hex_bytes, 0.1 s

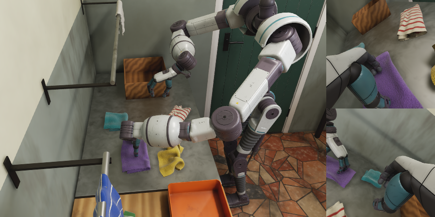R -33 904 1336, -21 98 -2, -97 -22 -9, 44, tips 21 26 153, 30 90 155, 6 90 155. L -155 1083 1088, 1 100 0, 12 0 -99, 76, tips 21 -9 153, 30 -106 154, 6 -106 155. Base. Camera 1913, 0 60 80, 100 1 0

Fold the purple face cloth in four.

800800800800800800A0F8008008008008008008008008008008008008008008005B3800800800800800800800800800800800800
